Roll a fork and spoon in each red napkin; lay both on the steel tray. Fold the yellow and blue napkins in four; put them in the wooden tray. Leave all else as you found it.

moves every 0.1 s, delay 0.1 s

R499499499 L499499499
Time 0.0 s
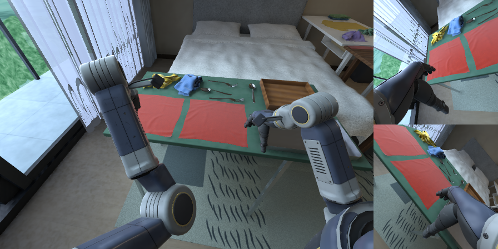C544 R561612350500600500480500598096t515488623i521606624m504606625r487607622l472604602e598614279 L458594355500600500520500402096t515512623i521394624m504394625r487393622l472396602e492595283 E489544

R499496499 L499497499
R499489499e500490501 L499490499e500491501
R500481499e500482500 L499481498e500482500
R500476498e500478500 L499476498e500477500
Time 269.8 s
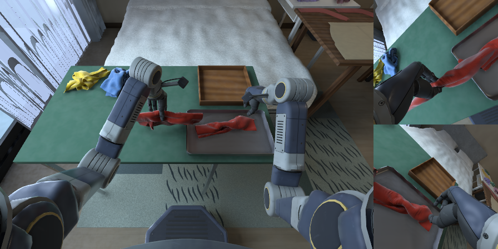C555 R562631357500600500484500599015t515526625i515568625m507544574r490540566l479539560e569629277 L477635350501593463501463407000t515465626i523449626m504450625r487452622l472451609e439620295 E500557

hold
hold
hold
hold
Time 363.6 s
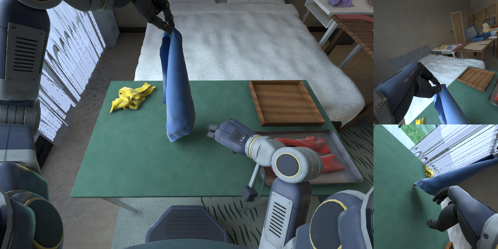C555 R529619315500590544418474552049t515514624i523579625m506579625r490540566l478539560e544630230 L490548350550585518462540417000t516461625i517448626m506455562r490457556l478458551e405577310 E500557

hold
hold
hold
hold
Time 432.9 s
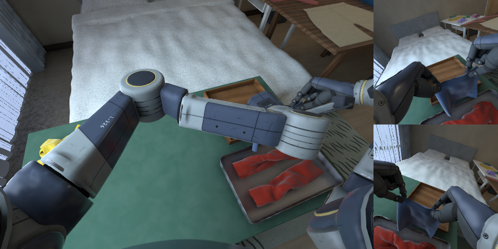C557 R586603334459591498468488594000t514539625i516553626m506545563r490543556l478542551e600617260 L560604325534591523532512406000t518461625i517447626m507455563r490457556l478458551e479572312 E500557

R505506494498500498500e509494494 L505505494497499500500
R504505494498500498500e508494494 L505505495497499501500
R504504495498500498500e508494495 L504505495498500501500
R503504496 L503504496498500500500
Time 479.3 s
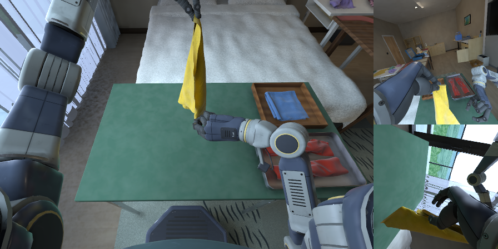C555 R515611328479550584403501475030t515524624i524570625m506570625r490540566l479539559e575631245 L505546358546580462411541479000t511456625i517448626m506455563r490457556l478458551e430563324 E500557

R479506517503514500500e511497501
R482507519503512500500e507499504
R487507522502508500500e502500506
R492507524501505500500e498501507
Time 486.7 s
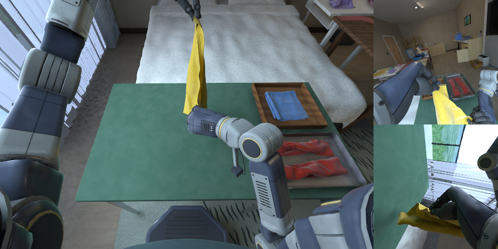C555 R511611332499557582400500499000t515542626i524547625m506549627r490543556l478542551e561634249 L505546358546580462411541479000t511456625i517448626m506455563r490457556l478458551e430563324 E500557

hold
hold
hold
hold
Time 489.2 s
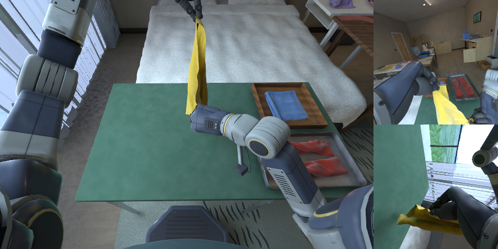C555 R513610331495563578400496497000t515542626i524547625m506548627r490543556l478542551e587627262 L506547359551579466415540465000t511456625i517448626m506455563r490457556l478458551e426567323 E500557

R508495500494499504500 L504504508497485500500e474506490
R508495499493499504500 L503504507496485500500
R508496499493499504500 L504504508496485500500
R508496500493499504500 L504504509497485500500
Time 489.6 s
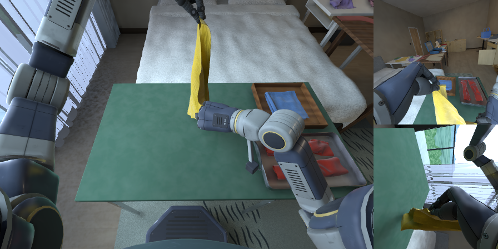C555 R517608329490569571401489497000t515541626i524547625m506548627r490543556l478542551e590625263 L508549362558577475426538445000t511456625i517448626m506455563r490457556l478458551e420570320 E500557

R509496500493499504500 L504504508497485500500
R508496500494499504500 L504504508497485500500
R508496500494499504500 L504504508497485500500
R508495499493499504500 L504504507496485500500
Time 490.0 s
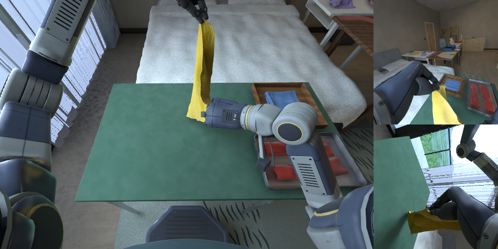C555 R520606328485575564402483496000t515541626i524547625m506548627r490543556l478542551e593623264 L510550364563577485440535428000t511456625i517448626m506455563r490457556l478458551e416571318 E500557

R508496499493499504500 L504503507496485500500e481487492
R508496499493499504500 L504503508497485500500
R508496500494499504500 L504504508497485500500
R509496500494499504500 L504504508496485500500
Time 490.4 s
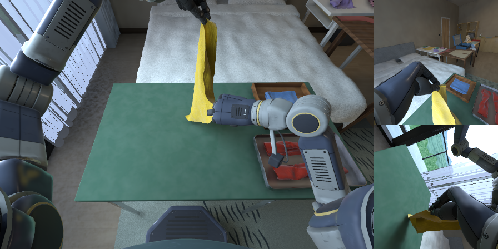C555 R524604326479580556403477497000t515541626i524547625m506548627r490543556l478542551e596621264 L512552367565576496458531415000t511457625i517449626m506455563r490457556l478458551e413567317 E500557

R509496500493499504500 L505504507496485500500
R508496499493499504500 L505504507496485500500
R508495499493499504500 L505504508496485500500
R509493500494499504500 L505505508496485500500e498476499
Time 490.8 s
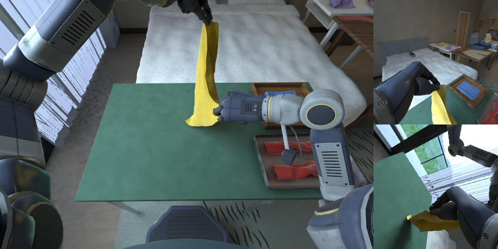C555 R527601325474584548404471498000t515541626i524547625m506548627r490543556l478542551e598619265 L514553369564576506478526406000t511456625i517449626m506455563r490457556l478458551e413562317 E500557

R508492500494498504500 L506507508497485500500
R507490500494497504500 L507508509497484500500
R507488500494497504500 L508508509496484499500
R508488501494497505500 L508508510496485499500
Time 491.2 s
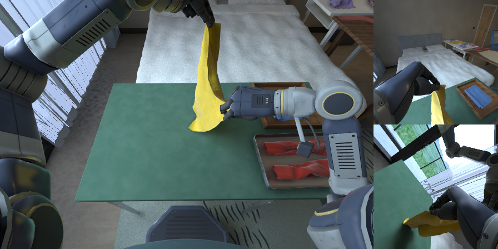C555 R531596324467586539406465498000t515541626i523547624m506548627r490543556l478542551e602616267 L517556372562577517501521402000t510456625i517449625m506455563r490457556l478458551e417557319 E500557

R508488501494497504500 L508509510496485499500
R507488500494497504500 L507508509497485499500
R507489500494497504500 L507508509497485499500t510475489e515482504
R507489500495497504500 L508509509496485499500i503515491
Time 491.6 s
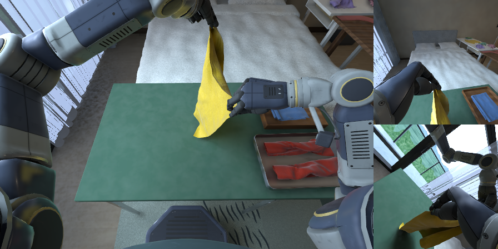C555 R534591322460587530409459497000t515542626i523547624m506548627r490543556l478542551e605612270 L520560376558577527523516404000t508449622i519462620m506454562r490457556l478458551e424554322 E500557

R507488500495497504500 L508509509496485499500
R507488501494498504500 L508509510497485499500
R507488501494498504500 L508508510497485499500
R507489500494497504500 L508509509496485499500
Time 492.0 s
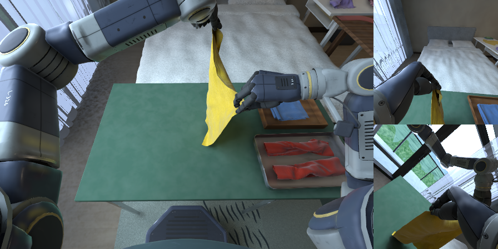C555 R537586321455586522411454497000t515542626i523546624m506548627r490543556l478542551e607609273 L523563380552577536544511411000t508449622i519461621m506454562r490457556l478458551e435552325 E500557

R507488500494497505500 L508509509496485500500
R507488500494497504500e508493493 L509509510496485500500e528487501
R507489500494497504500 L509509510497485499500e529488500
R507489501495497504500 L508510509497485499500e529491499
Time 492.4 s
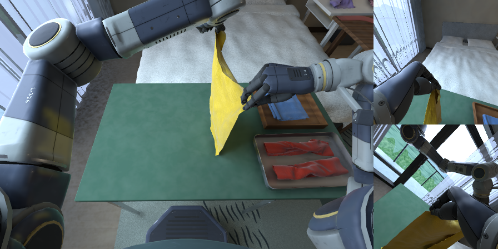C555 R540581320449585512414449497000t515542626i523546624m506548627r490543556l478542551e609606274 L526567383544579543563507423000t508449622i519461621m506454562r490457556l478458551e448550326 E500557

R507488501495497504500 L508510509496485499500e528491497
R507488500494497504500 L508509510496485499500e529491496
R506489500494497504500 L508508510497486500500e528494495
R505491501495498503500 L508507508497488500500
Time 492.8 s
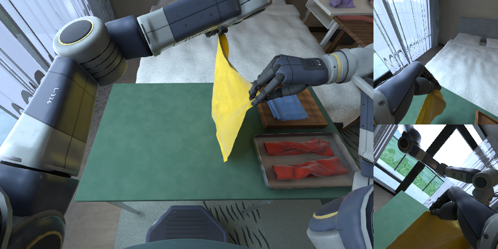C555 R543575319443582503418444498000t515542626i523546624m506548627r490543556l478542551e610603276 L529571387535581548579502439000t508449622i519461621m506454562r490457556l478458551e461550325 E500557

R504493501497498503500 L506506507498491499500
R502495501498498502500 L504505506499493499500
R500498502498499501500 L502504505499496500500
hold
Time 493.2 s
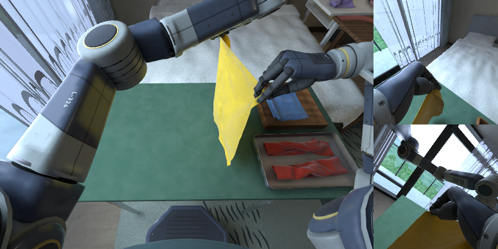C555 R544572319441581498419441498000t515542626i523546624m506548627r490543556l478542551e611602277 L530572388530582549585501448000t508449622i519461621m506454562r490457556l478458551e469550323 E500557

L501501503
hold
hold
hold
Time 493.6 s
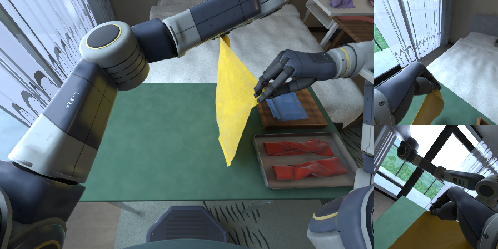C555 R544573319441581498419441499000t515542626i523546624m506548627r490543556l478542551e611602277 L530572388530582549585501448000t508449622i519461621m506454562r490457556l478458551e469550323 E500557

hold
R499500502
hold
hold
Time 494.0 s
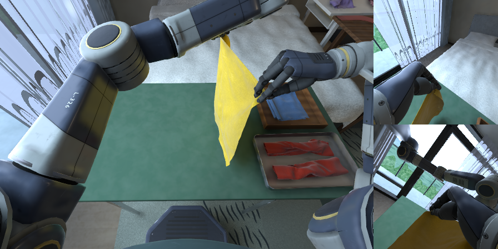C555 R544572319441581498419441499000t515542626i523546624m506548627r490543556l478542551e611602277 L530572388530582549585501448000t508449622i519461621m506454562r490457556l478458551e469550323 E500557

hold
hold
hold
hold
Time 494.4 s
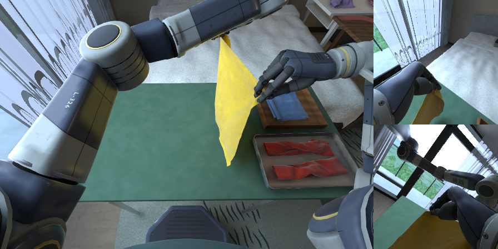C555 R544572319441581498419441499000t515542626i523546624m506548627r490543556l478542551e611602277 L530572388530582549585501448000t508449622i519461621m506454562r490457556l478458551e469550323 E500557

hold
hold
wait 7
R500504503 L502504503
R501508504500500500500 L503508504499500500500
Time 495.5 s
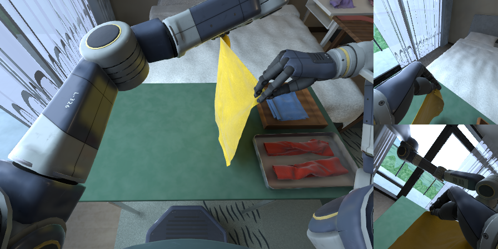C555 R544573319441581498419441498000t515542626i523546624m506548627r490543556l478542551e611602277 L531573388530582549585501448000t508449622i519462621m506454562r490457556l478458551e469550323 E500557

R502512505500501499500 L504512505
R502514506 L504514505498500500500
R498515505501500499500 L501515504
R493515504501500498500 L496515503
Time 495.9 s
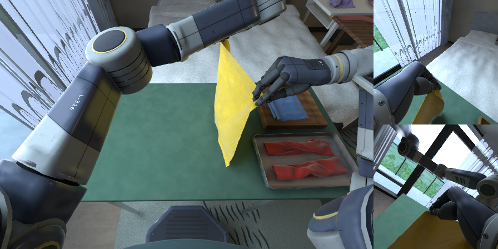C555 R545579320442582499418442499000t515542626i523546624m506548627r490543556l478542551e609605276 L531578389529583548585500448000t508449622i519462621m506454562r490457556l478458551e470553323 E500557

R486512501e498508487 L488513502499500500500
R481510500500500499500e498507488 L482511500
R478508498500500498500 L479509499
R477508498 L478509498499500500500e470498505
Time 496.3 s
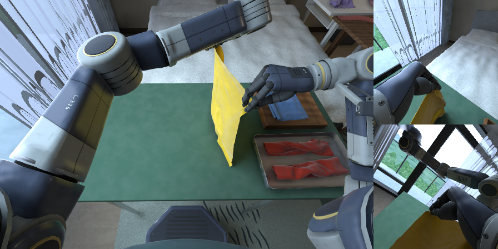C555 R538583319445583500417445499000t515542626i523546624m506548627r490543556l478542551e607607275 L524582388529583548585500448000t508449622i519462621m506454562r490457556l478458551e462556325 E500557

R477508498500500499500 L478509499498500500500e472497504
R477508498500500499500 L478510499e473498503
R477509498500500498500 L478510499e473499502
R477510498 L478512498e473499501
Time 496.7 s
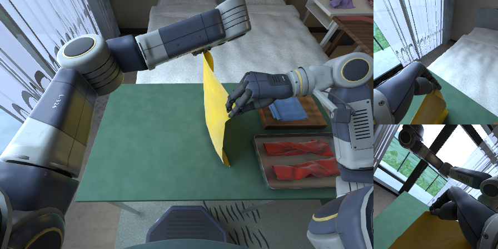C555 R528587317447585500415447498000t515542626i523546624m506548627r490543556l478542551e605609277 L515586386529584546585499448000t508449622i519462621m506454562r490457556l478458551e451557327 E500557

R478511499499500499500 L480513499499500501500e475502500
R479513499499500498500 L481515499498499501500e477501499
R481515499 L482515499e478502499
R481515498500500499500 L482516499e477503499
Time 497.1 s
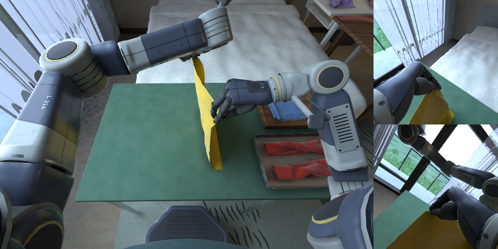C555 R519592316449586499414449499000t515542626i523546624m506548627r490543556l478542551e602612277 L506591385528584546586500448000t508449622i519462621m506454562r490457556l478458551e443560326 E500557

R480515499500500498500 L481516499499500500500
R480515499 L481516499498500501500
R480515499500500498500 L481516499
R480516498 L482517499
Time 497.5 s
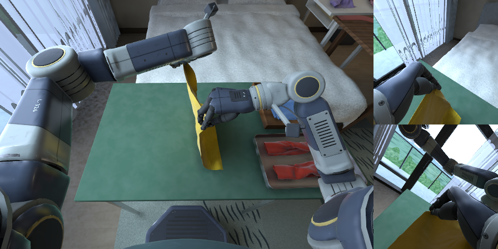C555 R511598314452587499413452499000t515542626i523547624m506548627r490543556l478542551e599614278 L497597383527585544586500448000t508449622i519462621m506454562r490457556l478458551e435563325 E500557

R480516498500500498500 L482517499499499500500
R481515499 L482517499e478501494
R481515499500500498500e494505492 L482516499499499501500
R480516499e495506495 L482516499
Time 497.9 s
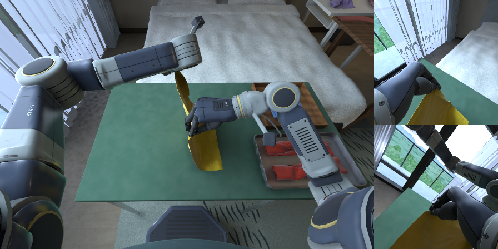C555 R503605313454589500411454499000t515542626i523547624m506548627r490543556l478542551e595617278 L489605381526586544586500449000t508449622i519462621m506454562r490457556l478458551e427567323 E500557

R480516498500500498500 L482517499498500500500
R481515499 L482516499498500500500
R481516499500500498500 L481517499
R480516499500500498500 L482516499e479500491
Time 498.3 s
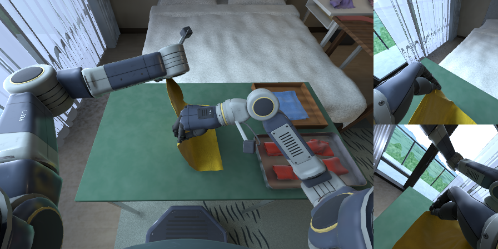C555 R494611311456590499410456499000t515542626i523547624m506548627r490543556l478542551e592619280 L481611380526587543586499450000t508449622i519462621m506454562r490457556l478458551e420571320 E500557

R480516499500500498500 L482516499499499501500
R481516498500500498500 L482517499
R481516498500500498500 L482517499
R481517499500500498500 L482516499499500500500
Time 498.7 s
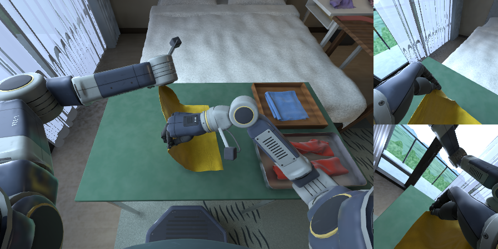C555 R486618309459591500409459499000t515542626i524547624m506548627r490543556l478542551e588620282 L473617378525587542587500450000t508449622i519462621m506454562r490457556l478458551e414573316 E500557

R481517499500500498500 L482517499498500500500
R481516499500500498500 L482517499e481499488
R482515499 L484515499499499501500
R485513499500500499500 L486513500
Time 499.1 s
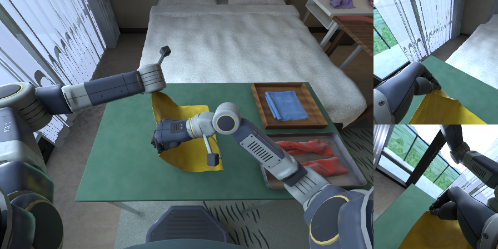C555 R478624308461592500408461499000t515542625i524547624m506548627r490543556l478542551e584622284 L465624377524588541587499451000t508449622i519462621m506454562r490457556l478458551e408575312 E500557

R489510500500500499500 L490510500
R493508500500500499500 L493508501
R496506501 L497505502
hold
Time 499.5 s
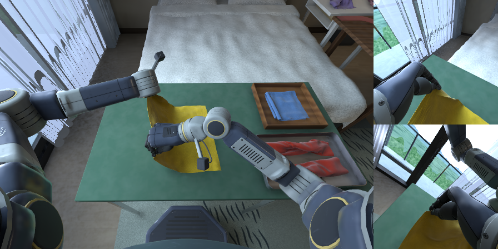C555 R475627307462592500408462499000t515542625i524547624m506548627r490543556l478542551e582622284 L461627376524588541587499451000t508449622i519462621m506454562r490457556l478458551e406577310 E500557

hold
hold
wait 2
R503502501 L505502501
R506502500 L509502500
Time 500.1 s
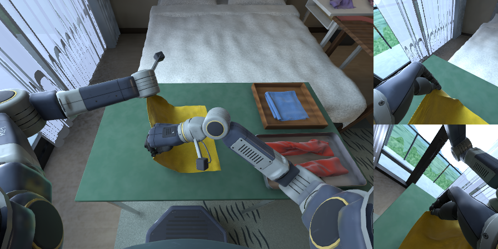C555 R475627307462592500408462499000t515542625i524547624m506548627r490543556l478542551e582622284 L462626376524588541587499451000t508449622i519462621m506454562r490457556l478458551e406577310 E500557

R510502499 L514502499499500501500
R513501498500499500500e509502485 L518501499
R516501498499498500500 L521502498e510497507
R518502498 L523502498499499500500e512497508
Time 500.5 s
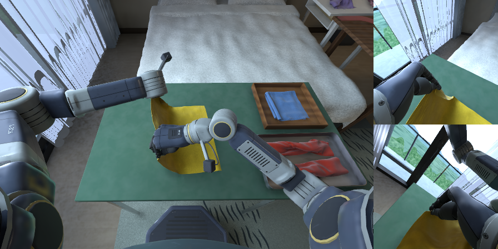C555 R481627306462592500408462498000t515542625i524547624m506548627r490543556l478542551e585622280 L469626375523589540587500451000t508449622i519462621m506454562r490457556l478458551e411577314 E500557

R518502497 L524502498e515497509
R519502498500499500500 L525502499499499501500e516498509
R520502500 L525503500e518498509
R521504502499499500500 L525504502499499501500e517498508
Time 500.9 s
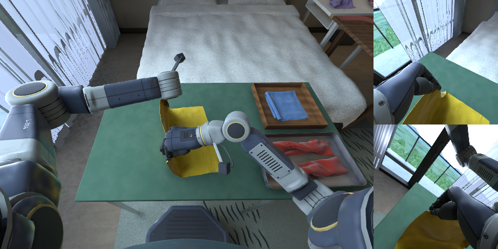C555 R489627304461592499408461498000t515542625i524547624m506548627r490543556l478542551e590623273 L479626374521589540588500452000t508449622i519462621m506454562r490457556l478458551e420578319 E500557

R522505503 L524505503e520498508
R522505505500499500500 L524505504500500501500
R522505505 L524505505500500502500
R523505506499499500500 L525505505
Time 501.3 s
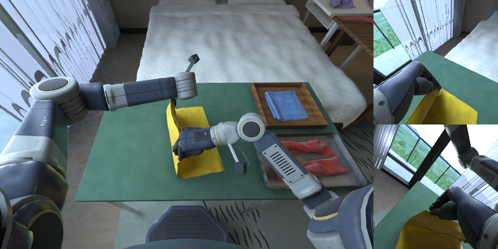C555 R499628305460592499408460497000t515542625i524547624m506548627r490543556l478542551e594622266 L489628374519590540588502453000t508449622i519462621m506454562r490457556l478458551e431578322 E500557

R523506506499499500500 L525506505499499501500
R522507506500499500500 L524508505499499501500
R521509506500499500500 L522510505500499502500e521498503
R520511506 L522512505e522496503
